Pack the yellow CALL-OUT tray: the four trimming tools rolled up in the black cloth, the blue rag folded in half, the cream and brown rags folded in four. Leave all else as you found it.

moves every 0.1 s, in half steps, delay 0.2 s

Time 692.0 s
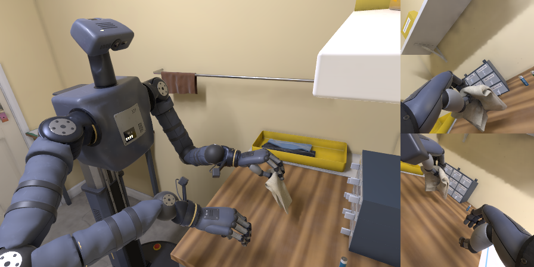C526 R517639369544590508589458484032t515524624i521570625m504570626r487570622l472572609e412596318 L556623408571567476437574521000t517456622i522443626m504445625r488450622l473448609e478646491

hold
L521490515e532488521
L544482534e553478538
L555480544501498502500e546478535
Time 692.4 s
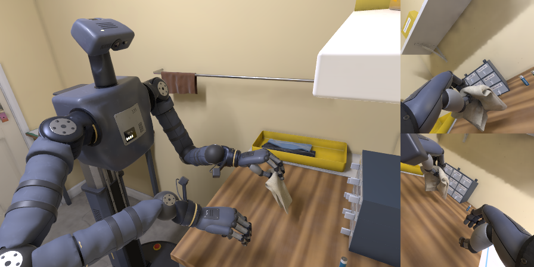C526 R518639369544590508589458484032t515524624i521570625m504570626r487570622l472572609e412596318 L556623408571567476437575521000t517456622i522443626m504445625r488450622l473448609e478646492

L553480544e526486520
L548482541
L547482539
L550484543501498502500
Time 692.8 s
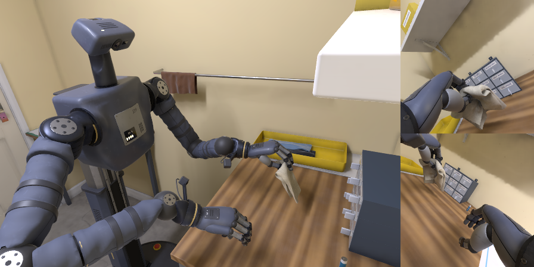C526 R518639369544590508589458484032t515524624i521570625m504570626r487570622l472572609e412596318 L567620417570567477436574521000t517456622i522443626m504445625r488450622l473448609e487642498

L551488545
L551490545
L549492545500498500500
L549492545501498502500
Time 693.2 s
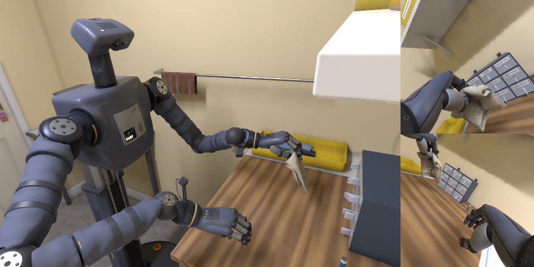C526 R518639369544590508589458484032t515524624i521570625m504570626r487570622l472572609e412596318 L578616426570568478435573520000t517456622i522443626m504445625r488450622l473448609e492639504

L548492543
L551492545500498500500
L551494545501498502500e525474531
L551494547501498502500
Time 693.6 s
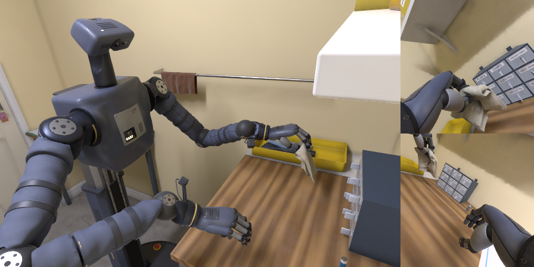C526 R518639369544590508589458484032t515524624i521570625m504570626r487570622l472572609e412596318 L589615436569569479434572520000t517456622i522443626m504445625r488450622l473448609e497634510

L549494547
L548494548500498500500
L547496546501498502500
L547496546
